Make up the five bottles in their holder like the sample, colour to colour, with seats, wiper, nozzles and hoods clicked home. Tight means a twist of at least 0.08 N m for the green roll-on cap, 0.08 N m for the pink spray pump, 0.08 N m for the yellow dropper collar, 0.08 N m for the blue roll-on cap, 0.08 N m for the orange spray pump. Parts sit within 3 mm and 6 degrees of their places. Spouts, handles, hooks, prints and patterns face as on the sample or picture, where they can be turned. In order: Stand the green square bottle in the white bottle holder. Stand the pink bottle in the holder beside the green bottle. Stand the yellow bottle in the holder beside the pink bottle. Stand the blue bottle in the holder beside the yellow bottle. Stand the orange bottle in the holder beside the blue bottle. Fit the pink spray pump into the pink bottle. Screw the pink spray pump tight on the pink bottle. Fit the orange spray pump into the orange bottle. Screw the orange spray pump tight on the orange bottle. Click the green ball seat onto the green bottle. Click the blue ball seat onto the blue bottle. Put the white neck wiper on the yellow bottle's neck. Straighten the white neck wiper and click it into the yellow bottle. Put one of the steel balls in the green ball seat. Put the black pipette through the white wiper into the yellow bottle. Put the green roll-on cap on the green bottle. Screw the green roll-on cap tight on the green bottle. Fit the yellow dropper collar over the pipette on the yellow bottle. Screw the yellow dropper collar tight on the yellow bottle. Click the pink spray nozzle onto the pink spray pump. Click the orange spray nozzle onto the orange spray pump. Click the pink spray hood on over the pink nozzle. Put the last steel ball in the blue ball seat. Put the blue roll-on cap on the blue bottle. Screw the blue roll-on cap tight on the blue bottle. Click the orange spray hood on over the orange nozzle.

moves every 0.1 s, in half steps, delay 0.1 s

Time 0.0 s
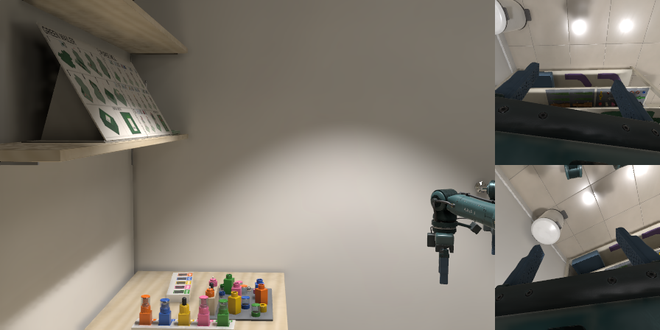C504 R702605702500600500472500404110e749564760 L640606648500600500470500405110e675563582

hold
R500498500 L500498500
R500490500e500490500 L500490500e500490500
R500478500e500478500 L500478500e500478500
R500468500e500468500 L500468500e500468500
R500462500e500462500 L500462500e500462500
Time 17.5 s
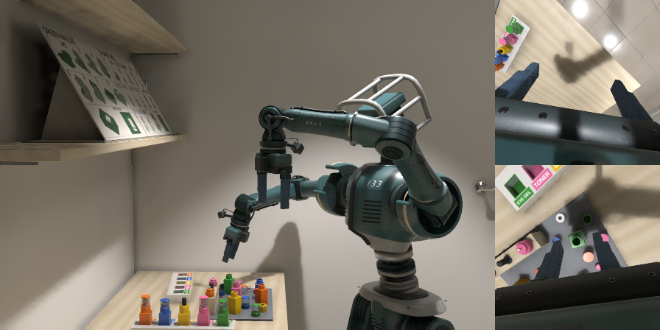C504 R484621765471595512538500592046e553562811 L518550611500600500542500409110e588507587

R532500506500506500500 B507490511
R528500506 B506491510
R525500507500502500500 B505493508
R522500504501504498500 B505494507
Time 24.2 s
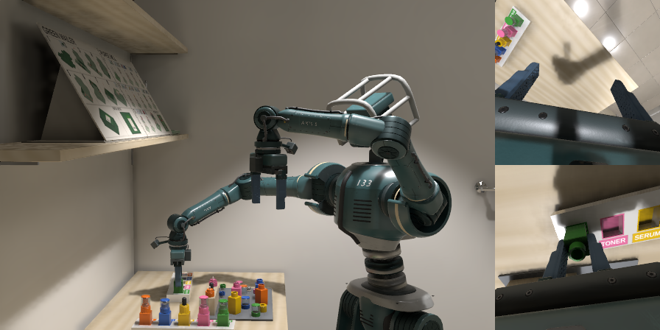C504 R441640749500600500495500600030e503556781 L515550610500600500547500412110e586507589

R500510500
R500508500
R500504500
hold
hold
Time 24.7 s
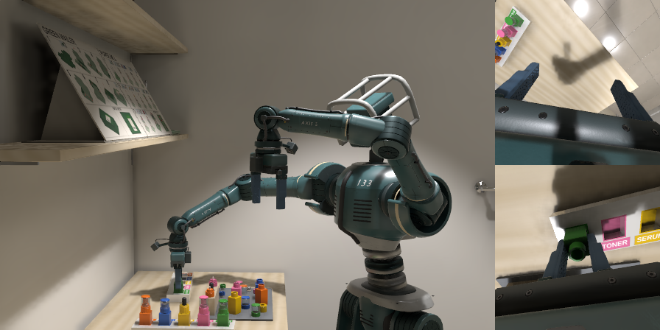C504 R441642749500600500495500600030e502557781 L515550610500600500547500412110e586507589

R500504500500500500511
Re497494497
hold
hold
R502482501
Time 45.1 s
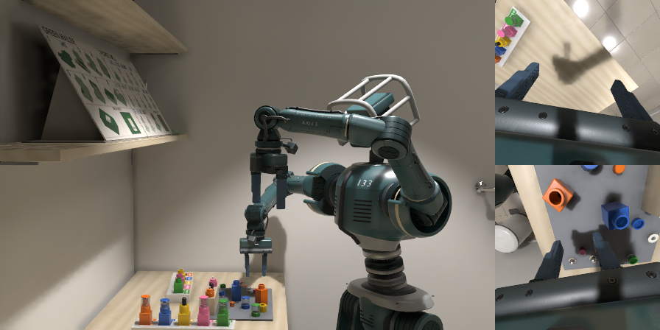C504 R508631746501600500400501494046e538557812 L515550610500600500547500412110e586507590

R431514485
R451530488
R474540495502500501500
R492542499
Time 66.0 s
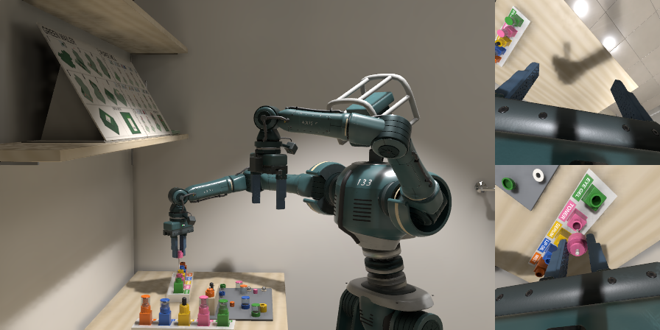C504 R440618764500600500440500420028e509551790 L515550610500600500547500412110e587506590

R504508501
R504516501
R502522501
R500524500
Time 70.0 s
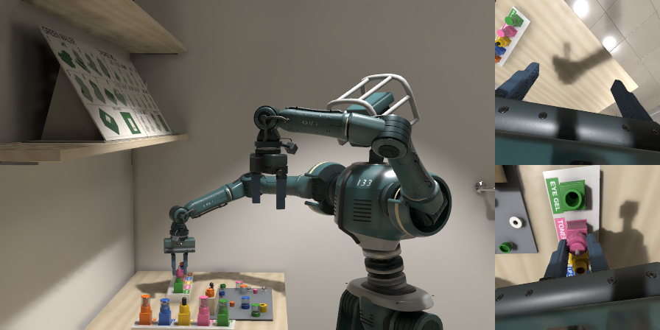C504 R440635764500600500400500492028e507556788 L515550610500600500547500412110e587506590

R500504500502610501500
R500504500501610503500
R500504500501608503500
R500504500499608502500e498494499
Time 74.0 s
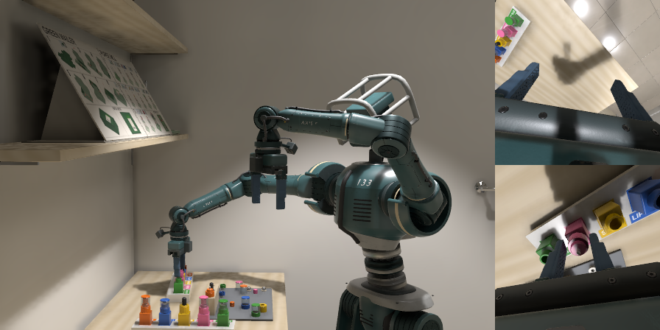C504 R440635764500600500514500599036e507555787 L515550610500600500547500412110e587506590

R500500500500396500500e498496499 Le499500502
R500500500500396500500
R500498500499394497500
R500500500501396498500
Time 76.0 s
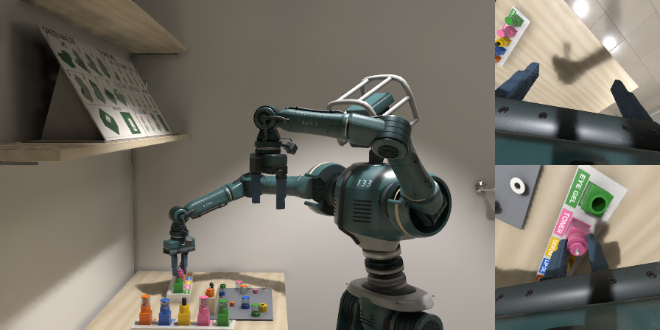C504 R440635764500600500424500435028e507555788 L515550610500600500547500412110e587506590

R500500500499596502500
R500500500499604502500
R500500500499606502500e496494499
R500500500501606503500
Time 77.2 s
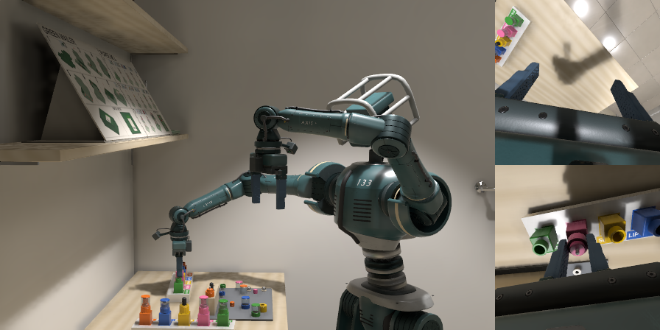C504 R440635764500600500500500600028e507554787 L515550610500600500547500412110e587506590

R499502502501606503500
R499500502501606503500e496494499
R499500502500606500500 Le499506497
R500500500500606500500
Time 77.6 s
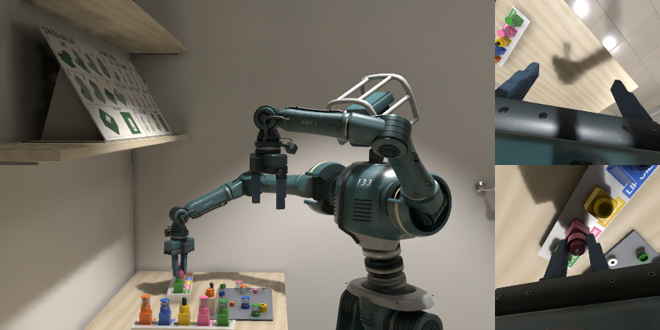C504 R440635764500600500571500570028e507554787 L515550610500600500547500412110e587506590

R500500500502606501500
R500500500502604501500e498494499
R500500500501606503500
R500500500501608503500
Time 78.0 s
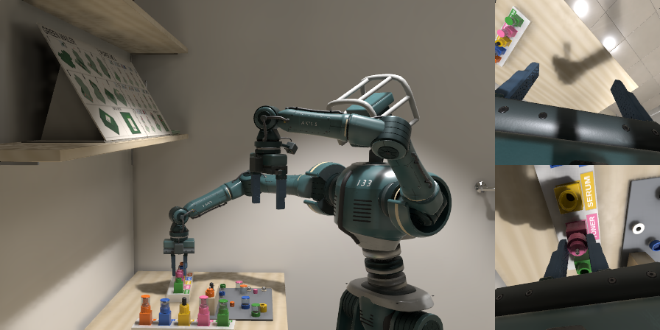C504 R440635764500600500600500499028e507554787 L515550610500600500547500412110e586507589

R500502500499606502500
R500502500499606502500e497494497 Le499500502
R500500500500582500500
R500500500500540500500
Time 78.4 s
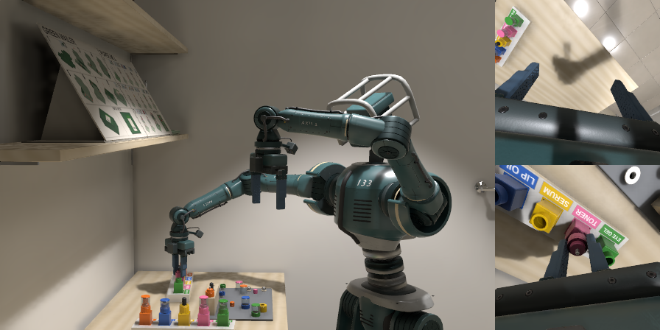C504 R440636764500600500570500429028e506553787 L515550610500600500547500412110e586507589

hold
hold
R500500500500500500510
R500500500502500501508
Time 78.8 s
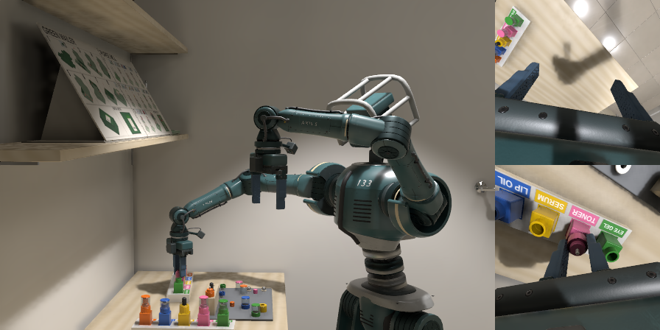C504 R440636764500600500563500422028e506553787 L515550610500600500547500412110e586507590

hold
hold
R500500500498492499500
R500500500499456497500
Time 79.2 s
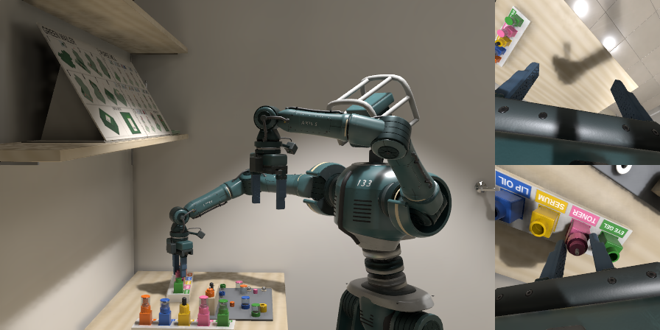C504 R440636764499600500564500423036e506553787 L515550610500600500547500412110e586507590

R500500500501418498500
R498500499500398500500
R500500500501394498500
R500500500501394498500
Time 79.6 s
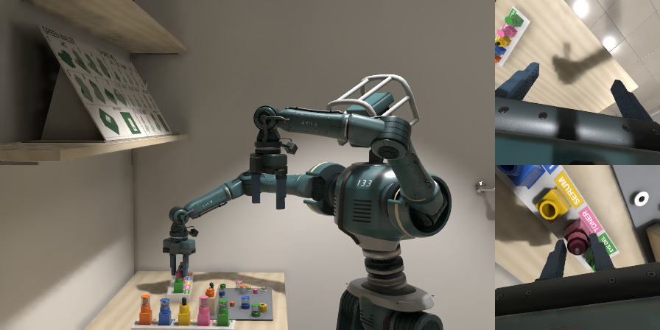C504 R440636764500600500596500473036e506553787 L515550610500600500547500412110e586507590

R500500500499394497500
R502500501499394497500e499498502
R500500500500394500500
R498500499500394500500
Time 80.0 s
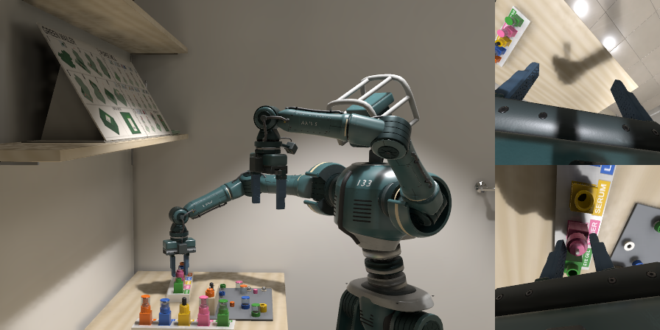C504 R440636764500600500586500550036e507554787 L515550610500600500547500412110e586507590

R500500500501396498500
R500500500499394497500
R500500500499394497500
R501500503500396500500e497498501
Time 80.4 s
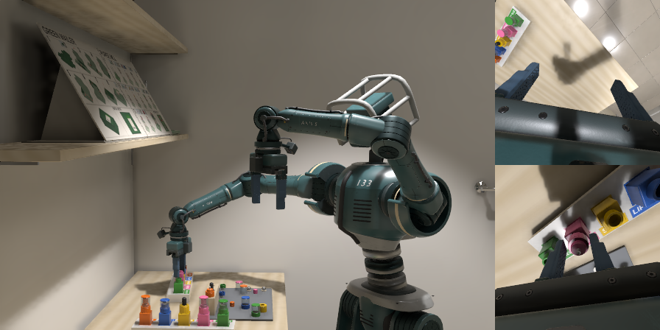C504 R440636764500600500525500597036e507555787 L515550610500600500547500412110e586506590

R500500500500394500500
R500500500499394497500
R500502500501394498500
R498500499500394500500
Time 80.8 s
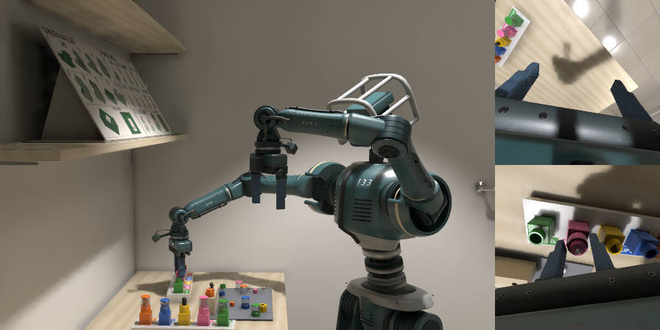C504 R440636764500600500448500586036e507555787 L515550610500600500547500412110e586506589

R500500500499396497500
R500500500499394497500
R500500500501394498500e498496499
R502500501501394498500
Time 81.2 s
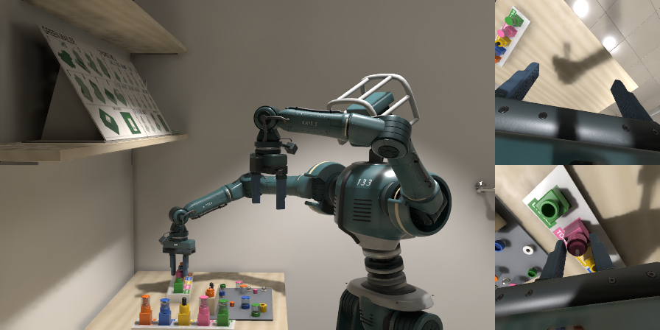C504 R440636764500600500403500524036e507556787 L515550610500600500547500412110e586506589

R501498498499394497500
R500500500499394497500
R499500502498400499500
R499500502500438500500
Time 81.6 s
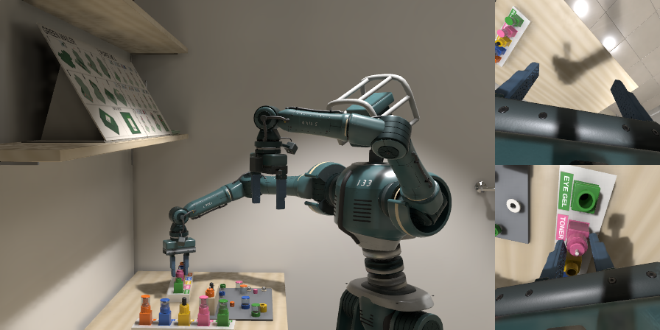C504 R440636764500600500415500448036e507556787 L515550610500600500547500412110e586506590

R500500500500478500500
hold
R500500500500500500488
hold
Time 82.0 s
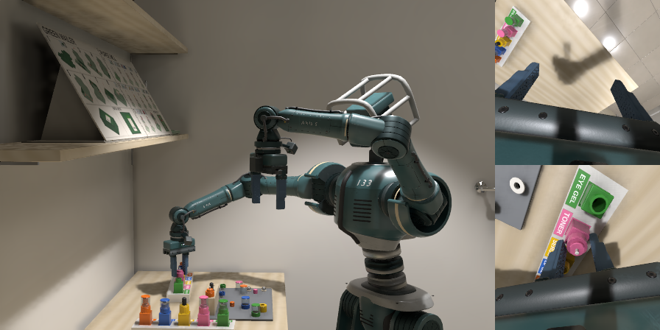C504 R440636764500600500426500433036e507556788 L515550610500600500547500412110e586506590

hold
hold
R500500500500508500500
R500500500500544500495
R500502500500584500500
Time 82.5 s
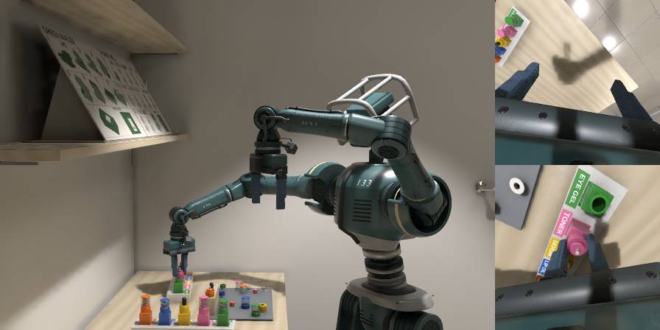C504 R440636764500600500425500434028e507556788 L515550610500600500547500412110e586506590

R500502500502604501500e497492497
R500500500501606503500
R500500500501606503500
R500502500499606502500
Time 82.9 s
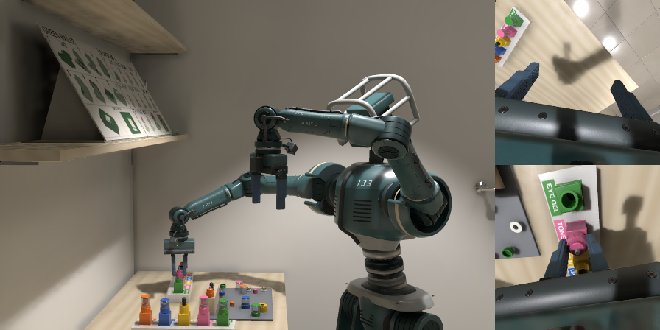C504 R440636764500600500400500498028e507555787 L515550610500600500547500412110e586507590

R500502500499606502500
R500502500501604503500
R500502500501606503500e496494499
R500502500499606502500
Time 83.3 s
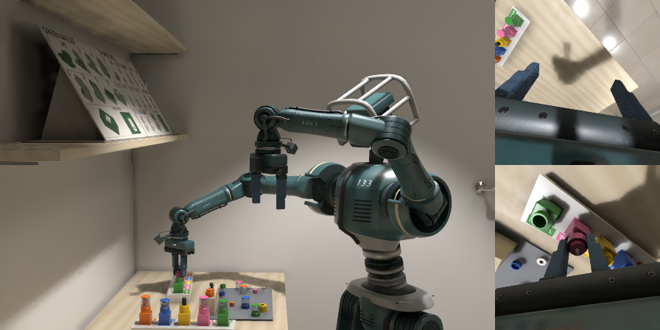C504 R440636764500600500429500570028e507555788 L515550610500600500547500412110e586507590

R499502502499606502500
R499502502502606501500
R499502502502604501500
R499502502502604501500
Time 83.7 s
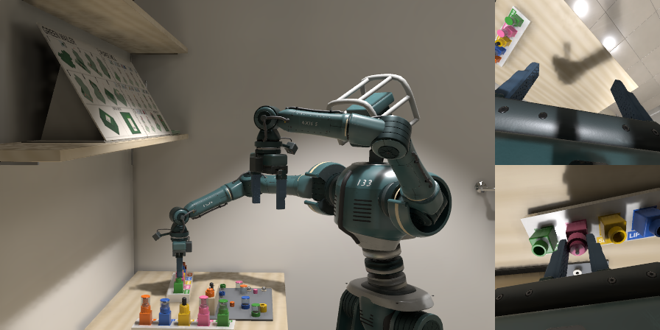C504 R440636764500600500501500600028e507555787 L515550610500600500547500412110e586506590

R499502502501606503500e496494499
R499502502501606503500
R500500500502606501500
R500500500502606501500
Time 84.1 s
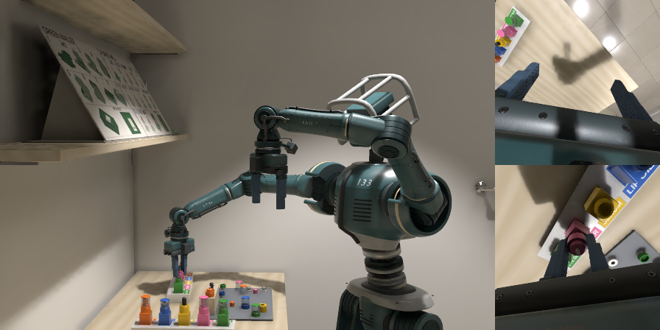C504 R440636764500600499571501570028e507554787 L515550610500600500547500412110e586506589

R500500500502604501500
R500502500499606502500
R500502500499606502500e497494497 Le499500502
R500500500500606500500
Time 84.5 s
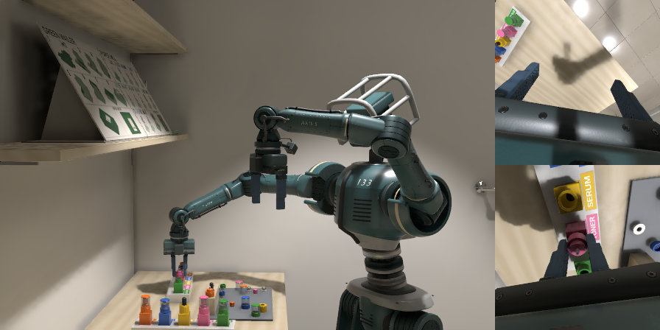C504 R440636764500600500600500499028e507554787 L515550610500600500547500412110e586506589

R500500500502606501500
R500500500502600501500
R500500500499562502500
R500500500500522500500
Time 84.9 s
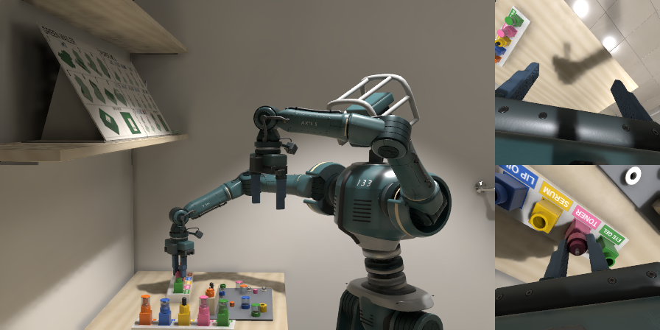C504 R440636764500600500570500429028e506553787 L515550610500600500547500412110e587506590

hold
hold
R500500500500500500510
R500500500500500500508
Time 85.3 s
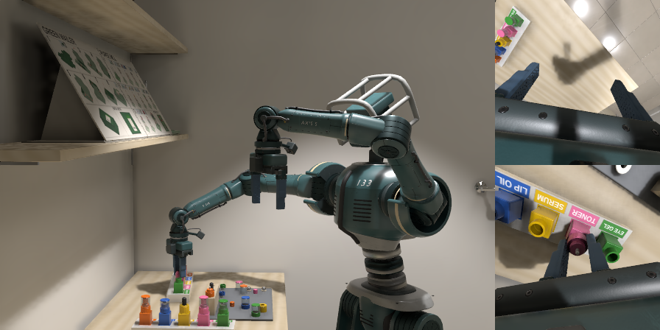C504 R440636764500600500563500422028e506553787 L515550610500600500547500412110e587506590

hold
hold
R500500500500492500500
R500500500500456500500
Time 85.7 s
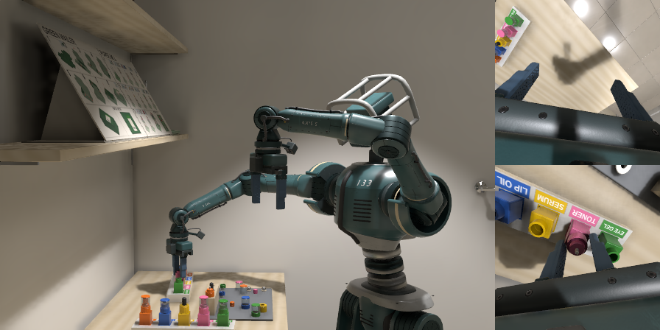C504 R440636764500600500563500423036e506553787 L515550610500600500547500412110e587506590

R500500500500416500500
R500500500501398498500
R499500502501396498500e496498499
R500500500499394497500
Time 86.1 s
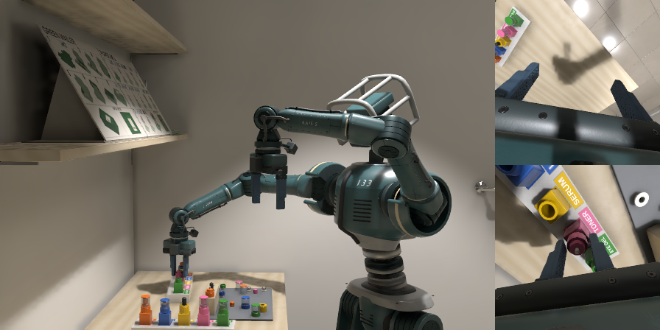C504 R440636764500600500596500473036e506554787 L515550610500600500547500412110e587506590

R500500500498394499500
R500502500500394500500
R500500500501394498500
R500500500501394498500
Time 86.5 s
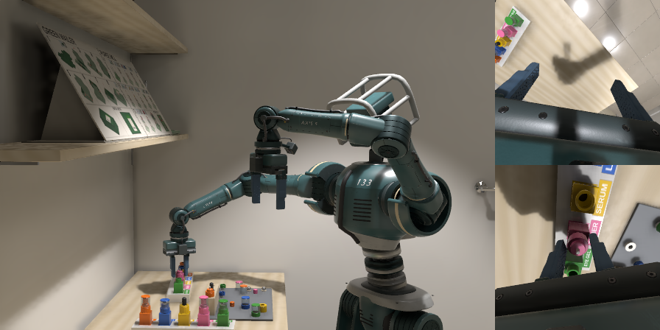C504 R440636764500600500586500550036e507554787 L515550610500600500547500412110e587506590

R500500500499396497500
R500500500499394497500e498498499
R500500500500394500500
R500500500500394500500
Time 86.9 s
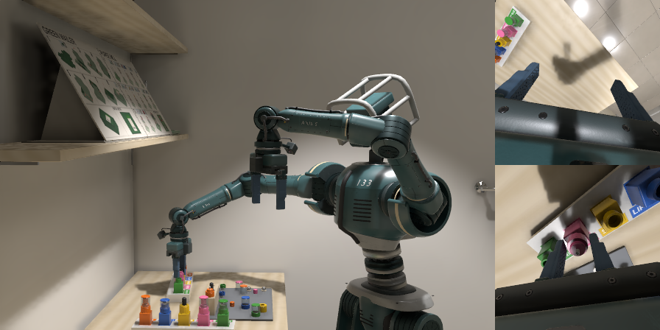C504 R440636764500600500525500597036e506555787 L515550610500600500547500412110e587506590

R502500501501394498500
R500500500499396497500
R500500500499394497500
R500500500500394500500e497494501
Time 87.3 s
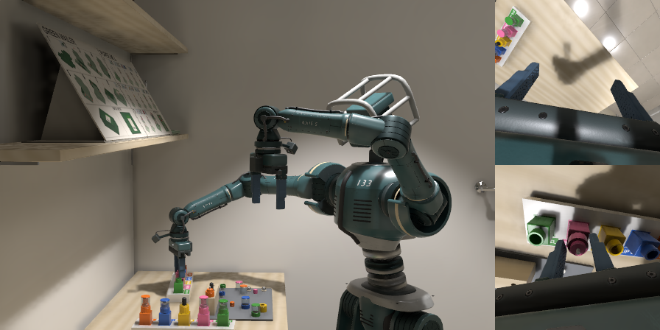C504 R440636764500600500448500586036e507555787 L515550610500600500547500412110e587506590

R500500500500394500500
R498500499499396497500
R499500502499396497500
R500500500501394498500
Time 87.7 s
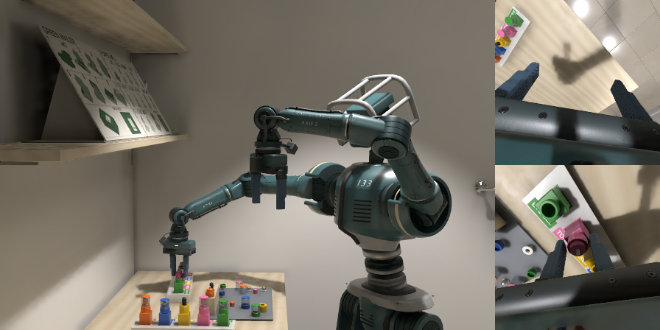C504 R440636764500600500403500524036e507555787 L515550610500600500547500412110e587506590

R500500500501394498500
R500500500501394498500
R500500500498402499500
R500500500498438499500
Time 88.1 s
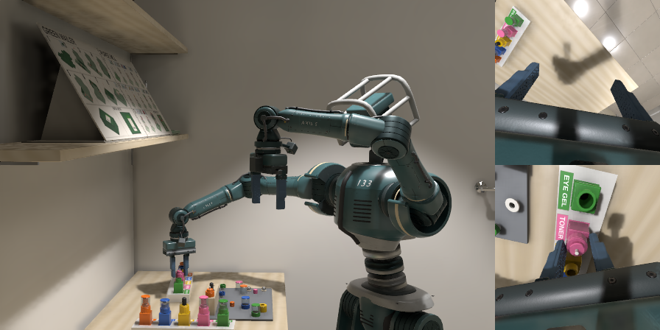C504 R440636764500600500415500448036e507556787 L515550610500600500547500412110e587506590

hold
hold
R500500500500500500488
hold
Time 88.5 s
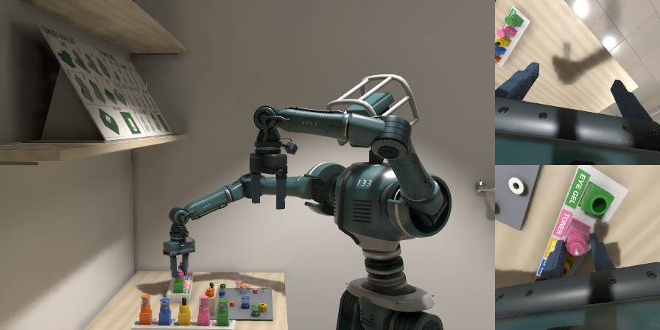C504 R440636764500600500426500433036e507556788 L515550610500600500547500412110e587506590

hold
hold
R500500500500508500500
R500500500502542501495
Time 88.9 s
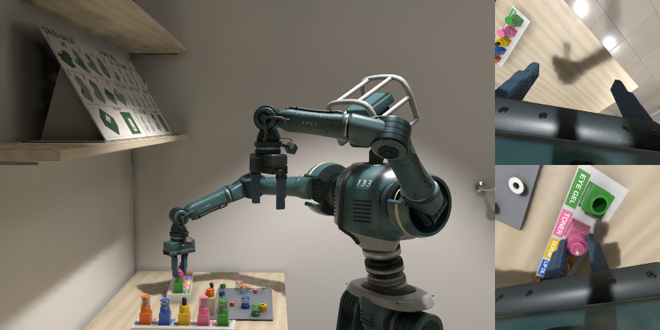C504 R440636764500600500426500433028e507556788 L515550610500600500547500412110e587506590

R500500500502580501500e497492497
R500500500500598500500
R500500500499602502500
R500502500501602503500
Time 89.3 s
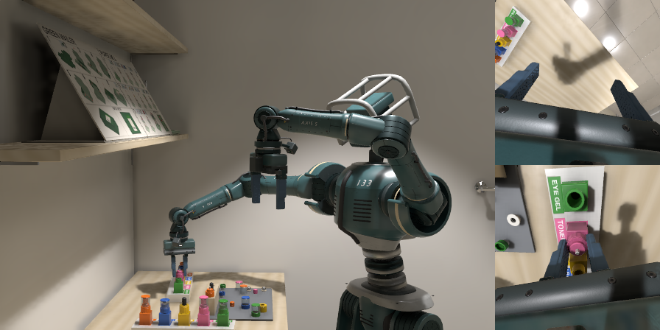C504 R440636764500600500401500486028e507555787 L515550610500600500547500412110e587506590

R500500500501602503500
R500500500499602502500
R500500500499600502500e496494499
R500500500499602502500
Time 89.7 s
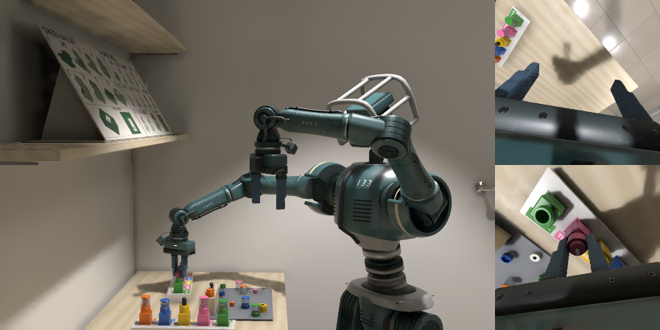C504 R440636764500600500419500558028e507556788 L515550610500600500547500412110e587506590

R500500500502602501500
R500500500502602501500
R500500500501602503500
R499500502501602503500
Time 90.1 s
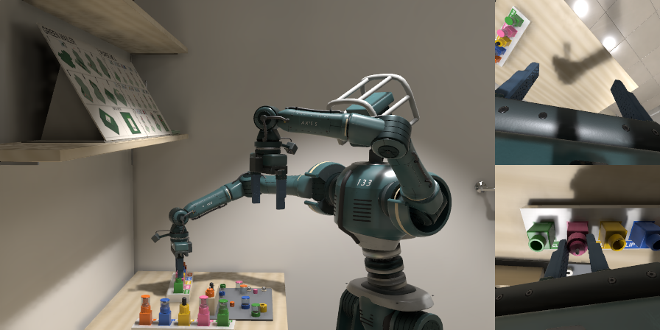C504 R440636764500600500482500598028e507555787 L515550610500600500547500412110e587506590

R499500502499600502500
R499502502501602503500e497494497 Le499500502
R500502500502602501500
R500500500502602501500
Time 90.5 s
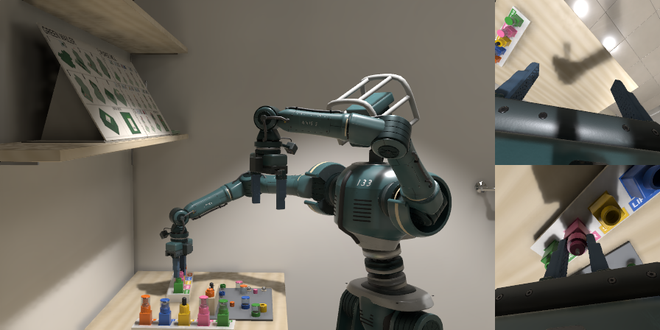C504 R440637764500600500555500584028e507555787 L515550610500600500547500412110e587506590

R500500500501600503500
R500500500499602502500
R499500502499602502500
R499500502500602500500e495494496
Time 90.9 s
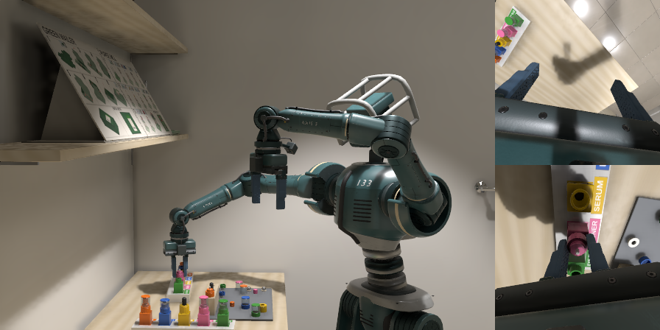C504 R440637764500600500597500523028e507554787 L515550610500600500547500412110e587506590

R500500500502598501500
R500500500502588501500
R500500500501572503500
R500500500500560500500
